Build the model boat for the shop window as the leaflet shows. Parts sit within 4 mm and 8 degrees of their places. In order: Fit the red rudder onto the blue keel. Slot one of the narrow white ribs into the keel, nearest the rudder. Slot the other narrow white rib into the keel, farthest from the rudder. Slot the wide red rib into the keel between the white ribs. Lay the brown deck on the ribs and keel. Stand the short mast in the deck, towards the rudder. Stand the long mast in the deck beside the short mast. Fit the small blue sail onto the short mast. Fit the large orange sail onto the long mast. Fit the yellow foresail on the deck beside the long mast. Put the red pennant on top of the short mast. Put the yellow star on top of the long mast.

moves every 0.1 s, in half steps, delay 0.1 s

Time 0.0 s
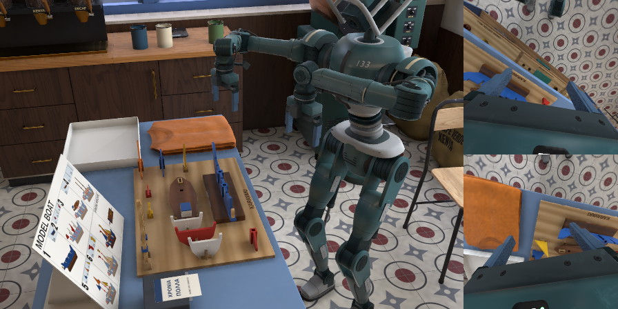C530 R489680644500600501559501420110e502641716 L551677577499600500560500420110e612628532

hold
B502502498
B506506492
B512511483
B519516475
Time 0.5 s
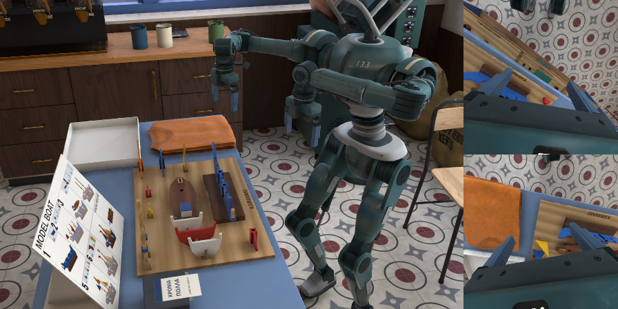C530 R489680645500600501559501419110e503641716 L550677576499600500559500419110e610628531

B525521468
B529526462
B533529457
B536531453
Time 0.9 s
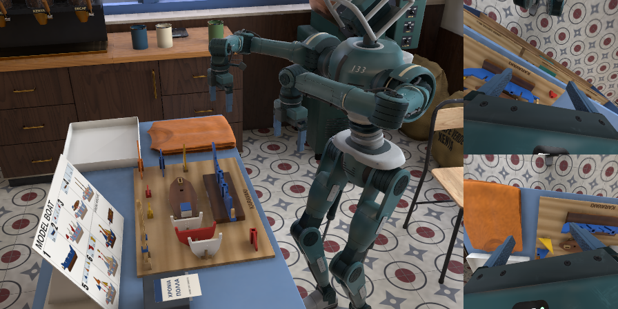C530 R484680643500600501549501413110e506641714 L538677569499600500549500413110e595628519

B538532450
B539533449
B539533449
B538532450
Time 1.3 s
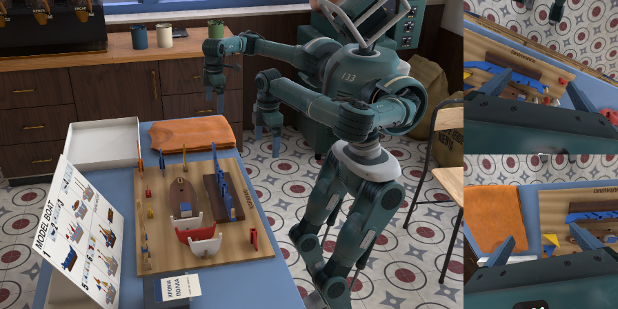C530 R479680643500600501535501406110e511641709 L520677561499600500535500406110e570628503

B535530454
B532527458
B528524464
B523520470
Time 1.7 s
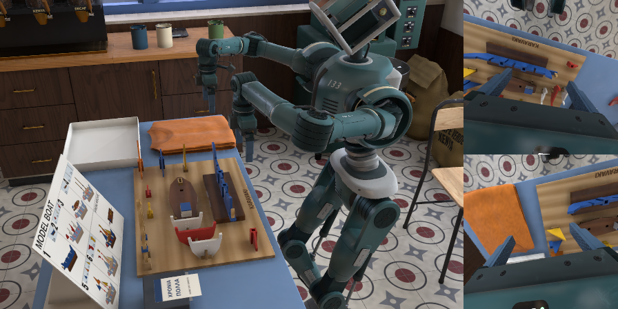C530 R473680643500600501522501402110e515641704 L503677556500600500522500402110e543628492

B517515477
B511509485
B504504494
hold
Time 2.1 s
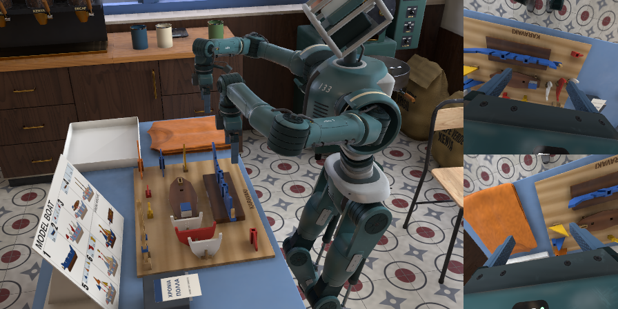C530 R471680644500600501516501401110e516641701 L495677555500600500516500401110e529628488

hold
hold
hold
hold
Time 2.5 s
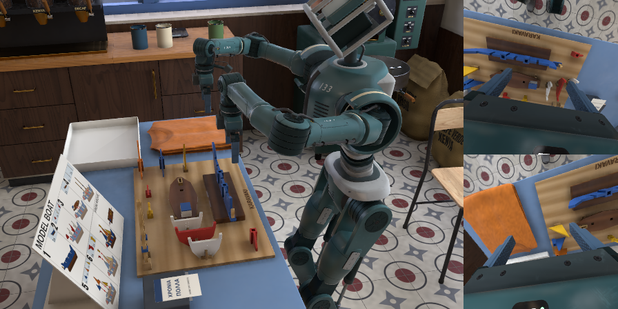C530 R471680644500600501516501401110e516641701 L495677555499600500516500401110e529628488

hold
R511500507500508500500 L502490496500496500460
R523500514500516500500 L503482492500490500460
R536500521498524500500 L507494485500478500460
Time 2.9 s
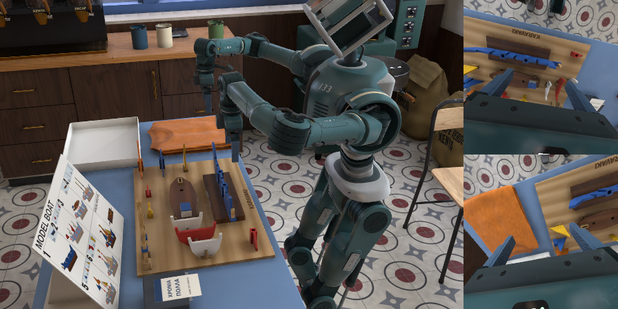C530 R473680645500600501512501401110e517641702 L495676554499600500518500402101e529628488

R544500526498530500500 L512516477500468500460
R538500523500526500500 L512530473500464500460
R527502514500518500500 L512534473500462500464
R513502507500510500500 L512536473500462500500
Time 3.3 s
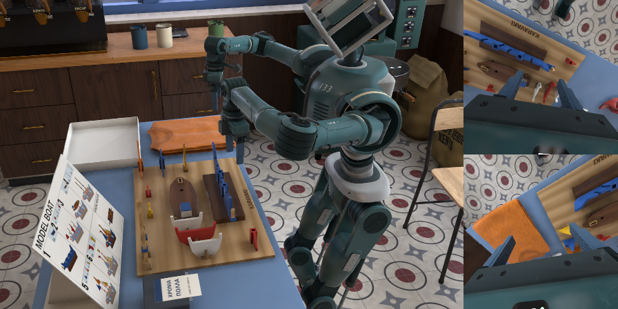C530 R481680650500600500492500400110e524642708 L497679550499600500541501409065e532629484

R504500502 L512536471500464498500
L512534473500464498500
L514534473500464500500
L514534473500464500500e522510478
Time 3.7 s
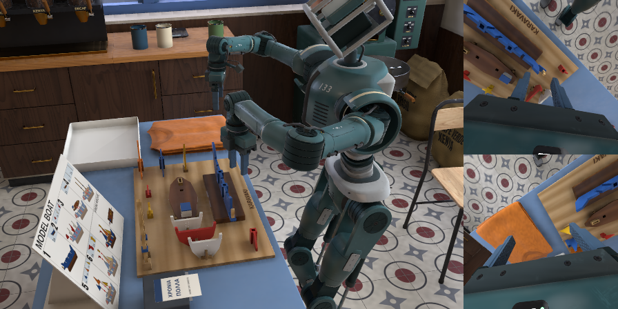C530 R482680650500600500489500401110e526642709 L500687543500600500565500424042e536633478

L512536473500462500500e522508480
L512536473500462500500
L512534473500464500500
L512534473500464500500
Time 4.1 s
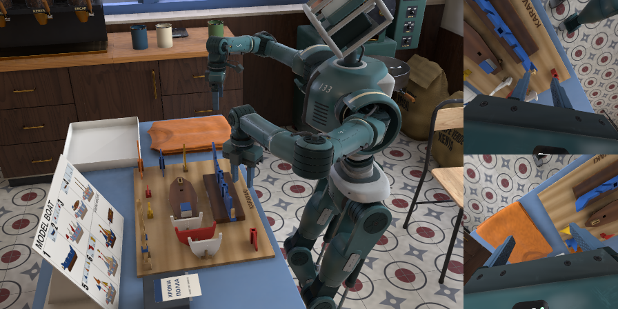C530 R482680650500600500490500401110e526642709 L503695537500600500584501446042e541635473

L514534473498464500500
L512534473498464500500
L512536473500462500500
L512536473500462500500
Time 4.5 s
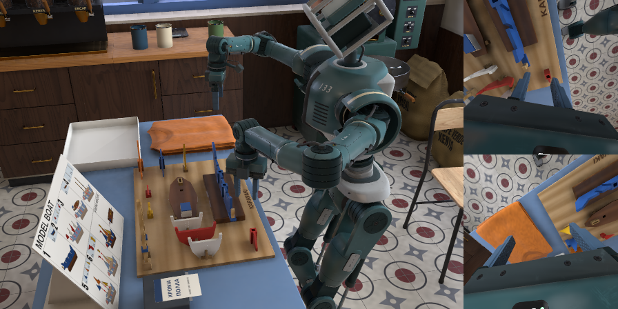C530 R482680650500600500490500401110e526642709 L506703531500600500596500472042e546639469

L512534473500464500500
L512534473500464500500
L514536473500464500500
L512546473500466500500e523512486
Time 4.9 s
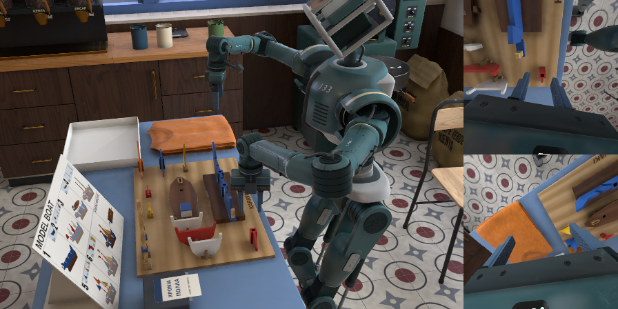C530 R482680650500600500490500401110e526642709 L508711525500600500600500501042e551643466

L512552477500470500500
L507546487500480500500
L502534494500492500500
L500518498500498500500
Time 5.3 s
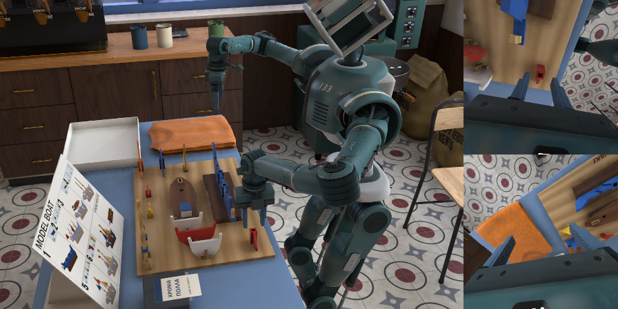C530 R482680650500600500490500401110e526642709 L510721521500600500598500520042e555646464

hold
hold
hold
L500510500
L500522500
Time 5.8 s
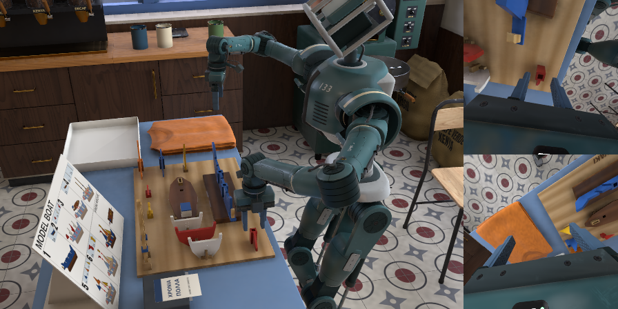C530 R482680650500600500490500401110e526642709 L510723521500600500598500520042e555647464

L500534500
L498540502500500502500
L500536502
L500526500
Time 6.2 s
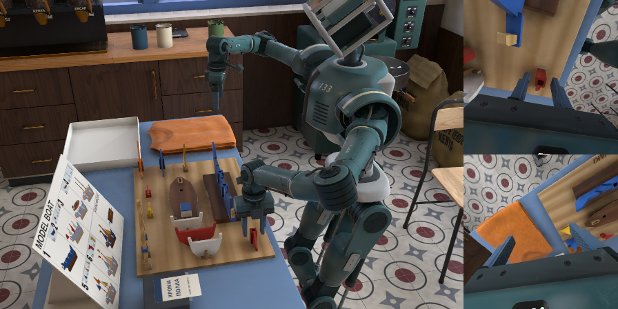C530 R482680650500600500490500401110e526642709 L510730521499600500598501520042e554650465

L500514500
L500504500
hold
hold
L500500500500500500460
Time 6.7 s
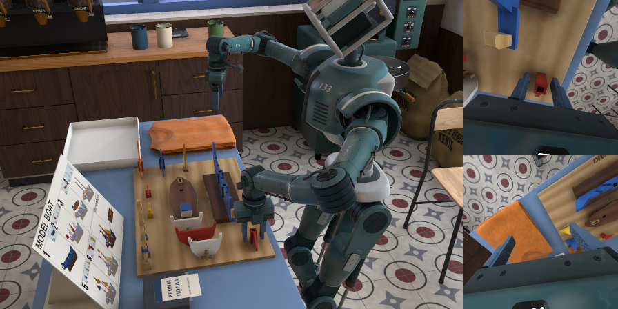C530 R482680650500600500490500401110e526642709 L510733521499600500598501520042e553652465

L500500500500500500460
L500500500500500500464
hold
hold
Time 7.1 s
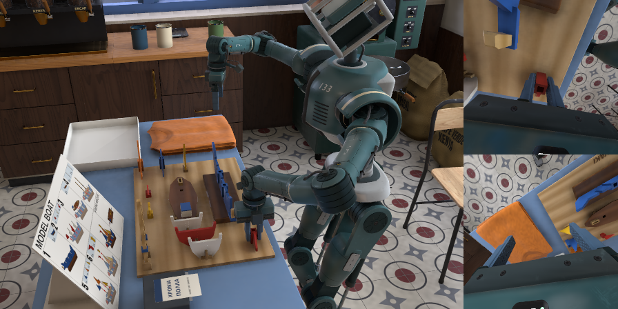C530 R482680650500600500490500401110e526642709 L510733521499600500598501520019e553652465

hold
L500494500
L500482500
L500472500
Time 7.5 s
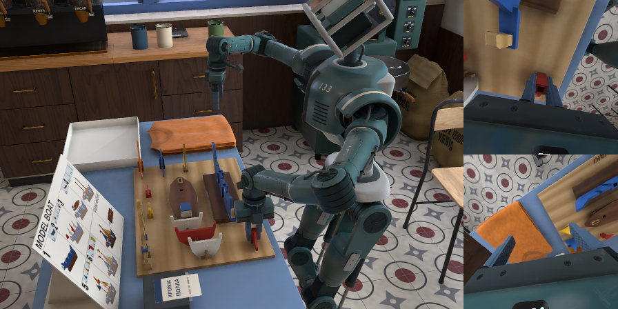C530 R482680650500600500490500401110e526642709 L510732521499600500598501520019e553652465

L500466498
L498452500
L494434503e502468496
L479426516
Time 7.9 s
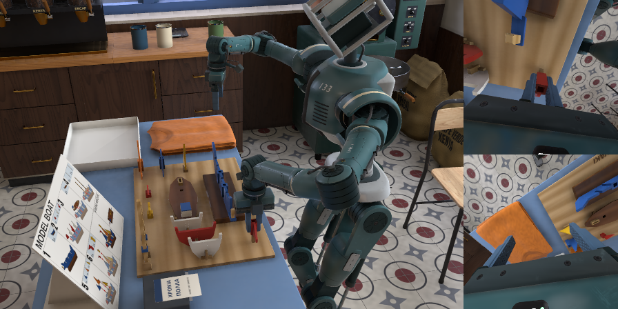C530 R482680650500600500490500401110e526642709 L510723521499600500598501520019e555649464

L455428536
L438440549
L435454553
L451480540
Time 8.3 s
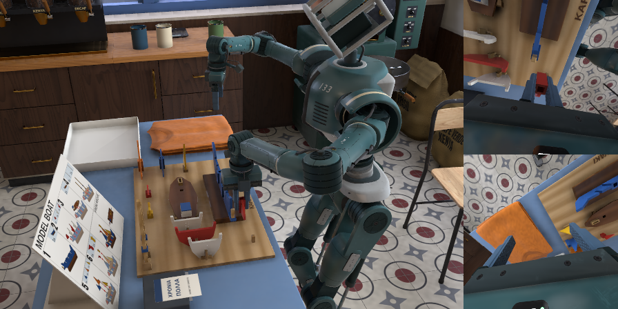C530 R482680650500600500490500401110e526642709 L501709528499600500598501520019e546642469

L474508520
L492520505
hold
hold
